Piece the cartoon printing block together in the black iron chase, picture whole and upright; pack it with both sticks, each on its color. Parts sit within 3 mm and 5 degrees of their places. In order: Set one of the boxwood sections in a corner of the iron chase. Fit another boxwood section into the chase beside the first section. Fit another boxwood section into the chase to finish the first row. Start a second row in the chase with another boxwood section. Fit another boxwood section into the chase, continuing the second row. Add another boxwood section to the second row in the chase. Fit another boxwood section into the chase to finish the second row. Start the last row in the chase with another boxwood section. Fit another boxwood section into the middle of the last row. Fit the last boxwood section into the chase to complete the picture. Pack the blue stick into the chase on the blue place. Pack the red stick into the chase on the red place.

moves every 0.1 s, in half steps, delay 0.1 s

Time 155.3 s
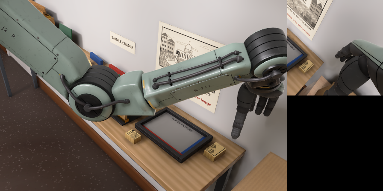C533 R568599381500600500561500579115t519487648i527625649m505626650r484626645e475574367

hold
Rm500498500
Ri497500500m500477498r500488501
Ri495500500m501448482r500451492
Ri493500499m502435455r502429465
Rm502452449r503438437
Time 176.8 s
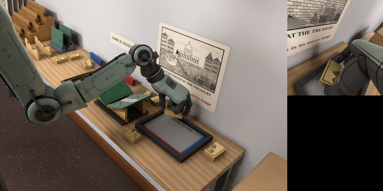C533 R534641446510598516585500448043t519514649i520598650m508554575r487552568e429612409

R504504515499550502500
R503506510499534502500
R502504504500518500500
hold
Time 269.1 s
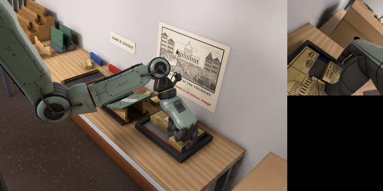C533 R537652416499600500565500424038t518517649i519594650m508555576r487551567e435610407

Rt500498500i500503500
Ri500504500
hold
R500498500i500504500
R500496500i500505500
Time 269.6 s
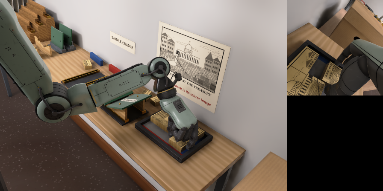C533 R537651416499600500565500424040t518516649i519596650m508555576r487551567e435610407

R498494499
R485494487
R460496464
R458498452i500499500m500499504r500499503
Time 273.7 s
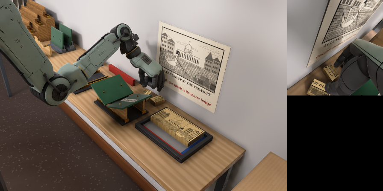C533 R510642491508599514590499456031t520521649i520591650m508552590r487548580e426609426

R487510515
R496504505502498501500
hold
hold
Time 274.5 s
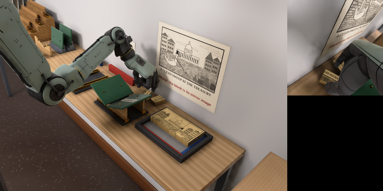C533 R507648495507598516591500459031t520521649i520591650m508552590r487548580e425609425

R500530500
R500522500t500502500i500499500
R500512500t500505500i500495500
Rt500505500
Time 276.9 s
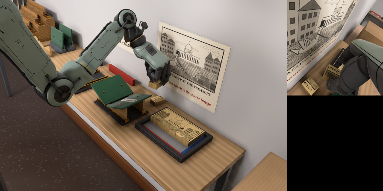C533 R519622466511598514577501436019t520530648i520582650m509553576r487550568e433608422

R526492385498532499500
R521498382498532499500
R514502382497532500500
R508506383497532500500
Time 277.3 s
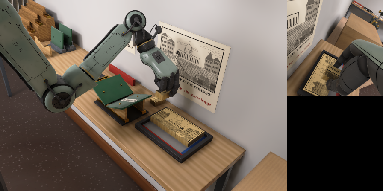C533 R525621441514598511560501420019t520530648i520582650m509554575r487552567e434610415

R502514384498532499500
R496530389498532499500
R490546397497530500500
R488566407497526500500
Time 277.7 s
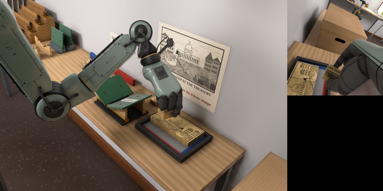C533 R525625416516598508540501408019t520530648i520582650m509554575r487552567e430612407

R487580419498524499500
R487586436498520499500
R488584452498514499500
R492570470498510499500
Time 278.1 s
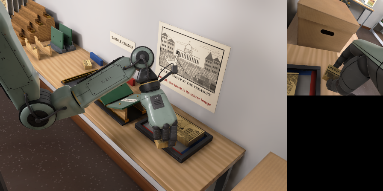C533 R522642400517598505524500403019t520530648i520582650m509554575r487552567e422614401

R496550485
R497534493499502502500
R498524499
R500514500
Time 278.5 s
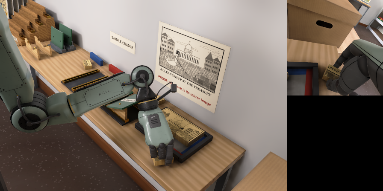C533 R521653396517599504521500402019t520530648i520582650m509554575r487552567e420614400

R500510500t501507499i501493499
Rt500502500i500498500
Rt500499500i500501500
hold
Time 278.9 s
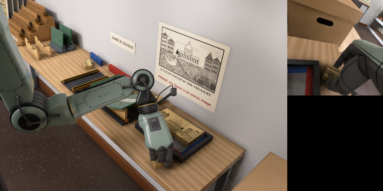C533 R522654396517599503521500402020t520529649i520582650m509554575r487552567e420615400

Rt500499500i500501500
Rt500499500
Rt500497500i499503500
Rt500497500i500503500
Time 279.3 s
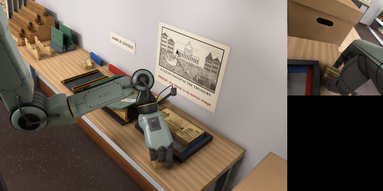C533 R522654396517599503521500402023t519527649i520584650m509554575r487552567e420615400

Ri500503500m500499502r500499502
Rm500499507r500498506
Rm500498509
Rm500499509r500499506
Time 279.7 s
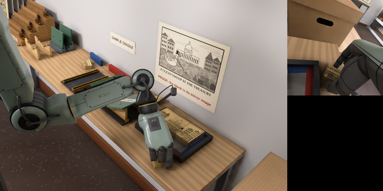C533 R522654396517599503521500402026t519525649i520587650m509552581r487550572e420615400

Rm499500507r500499506
Rm499501505r500499505
Rm500500503r500499504
Rm500500502r500499502
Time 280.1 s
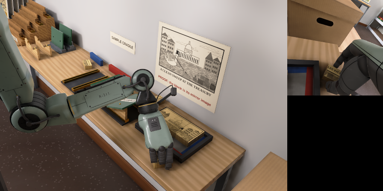C533 R522654396517599503521500402026t519525649i520588650m508552589r487549579e420615400

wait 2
R500494500
R500486500t500499500i500501499
R500476500501498498500t500495500i500504499
R500470500501494498500t500492500i499508500
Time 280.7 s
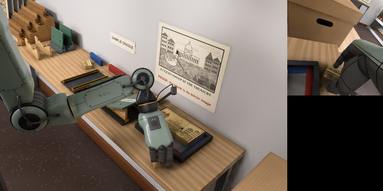C533 R522652396517599504521500402026t519525649i520588650m508552590r487548580e420615400

R498466499501480496500t500489500i499511500
R497468498503466492500i500508500
R496478495505450489500
R496486495507438487500
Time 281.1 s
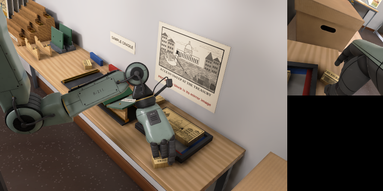C533 R521645396520598509540501408042t519514649i519599650m508552590r487548580e412616397

R496490495508438489500
R496494495508442489500
R499496494510444490500
R499496494510446493500
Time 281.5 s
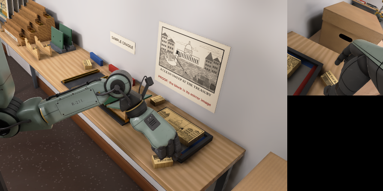C533 R521644396519595524577501436044t519513649i520599650m508552590r487548580e401616395

R499494494510448493500
R499496494512448494500
R502496494514446495500
R504496495512446497500
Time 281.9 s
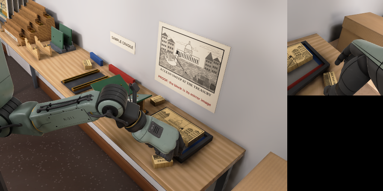C533 R520642395511592538596500471044t519513649i520599650m508552590r487548580e404616395

R504498495513444499500
R504502495514444501500
R502508497510456500500
R501512498506472502500
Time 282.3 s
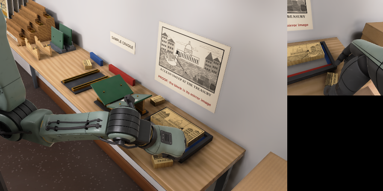C533 R520642395494588548599500512044t519513649i520599650m508552590r487548580e418615390

R500508500503488502500
hold
hold
R501514498481500496500t500499500i500501500
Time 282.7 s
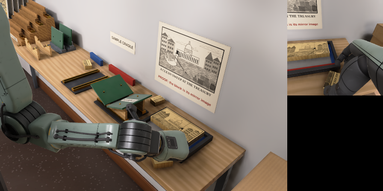C533 R520643395490587549598500521044t519513649i520599650m508552590r487548580e420614389

R502528497464498492500
R500534500475498494500
R499534502491500499500
R498530499
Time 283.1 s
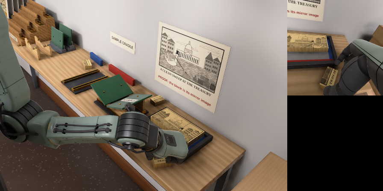C533 R520650394492594534598500522045t519512649i520600650m508552590r487548580e417615391

R500526497t500502500i500498500
R500516500t500506500i500495500
R499508502i500495500
Rt500505500i500495500
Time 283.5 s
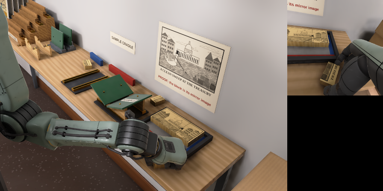C533 R521654394492594533598500522040t519515649i520597650m508552590r487548580e416615391

Rt500504500i500499500
Rt500501500i500498500
Rt500505500i500494500m500500498r500500498
Rt501509499i501490499m500500496r500500496
Rt501510499i501490499
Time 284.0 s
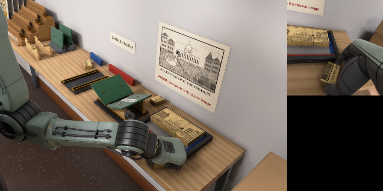C533 R520655394493594533598500521037t519518649i519594650m508552588r487548578e416615391

Rt501511499i501490499m500500496r500500496
Ri501490499m500500496r500500497
R500496500m500500496r500500497
R500482503m500500496r500501497
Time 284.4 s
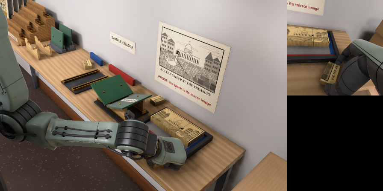C533 R520654394492594533598500522036t520518649i519594650m508552583r487548573e416615391

R501466506500504500500
R496450519500516500500m500500496r500501497
R492444536500528500500
R491456550500538500500m500501497r500501497
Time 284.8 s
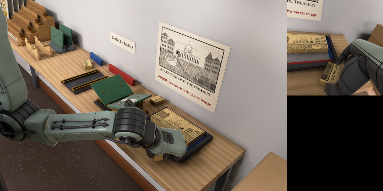C533 R520645398497594534600500510036t519518649i519594650m508552578r487550570e412616393

R490472559500544500500
R488480561500546500500
R489488556500544500500m500501499r500502499
R490496555500542500500
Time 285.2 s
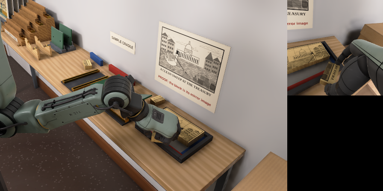C533 R518640411508594532597500476037t519518649i519594650m508553577r487551568e402616395

R491498553501540498500
R490500555503540500500
R492502556502540501500
R492502556500542500500
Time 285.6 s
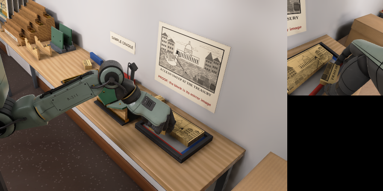C533 R516640423518594529585500448037t519518649i519594650m508554576r487552567e401616394

R491502553500540500500
R493504547502534501500
R497506535502526501500
R497504518500514500500
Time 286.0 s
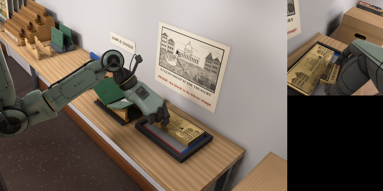C533 R515641433525594523568500427037t519518649i519594650m508554576r487552567e407616397

hold
hold
R501514498
R502530501
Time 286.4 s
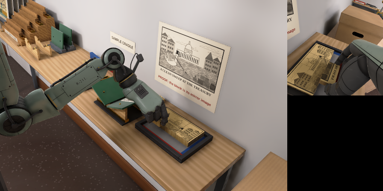C533 R515642433526594523567500426037t519518649i519594650m508554576r487552567e407616397

R499538502
R499538502
R500530500
R502522501
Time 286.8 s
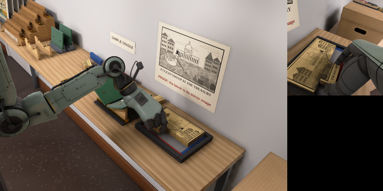C533 R515650433525594523567500426037t519518649i519594650m508554576r487552567e405616396

R503512502
R505506504t500508499i501492499
R503502502t500503500i500497500
Rt500499500i500501500
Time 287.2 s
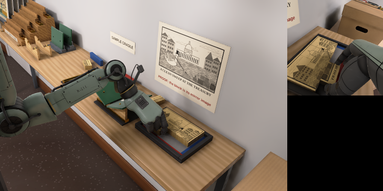C533 R516652434525594523567500426038t519517649i519594650m508554576r487552567e406616396

hold
Rt500499500i500501500
Ri500501500
R500500500t500498500i500502500
hold
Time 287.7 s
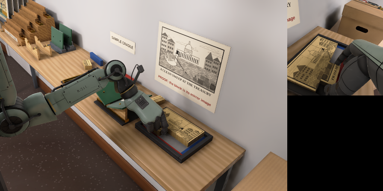C533 R516652434525594523567500426041t519515649i519597650m508554576r487552567e406616396

hold
Rm500499506r500498505
Rm500500507r500496508
R500496497507500507500m500500507r500497508
R502492497515500513500m500500507r500499506
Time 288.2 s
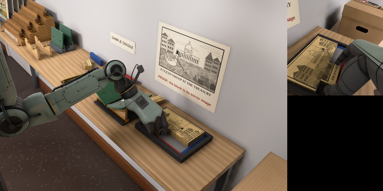C533 R516652434523594525567503426042t519514649i519597650m508554583r487549575e406616397

R504490498520500517500m500499506r500500505
R500492500519500518500m500499505
R495494506515500513500
R488496513509500509500
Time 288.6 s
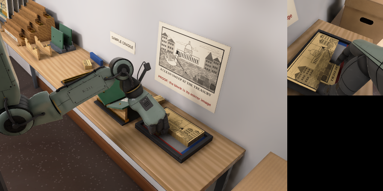C533 R515650435512592538566521428042t519514649i519598650m508552589r487549579e410616398

R483498517
R484498518502500501500
R489500515
R494500508
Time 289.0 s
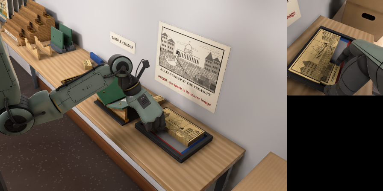C533 R512650438511591539565523428042t519514649i519598650m508552589r487549579e409616398

R498500503
hold
hold
R501494498
R504484495t500498500i500501501
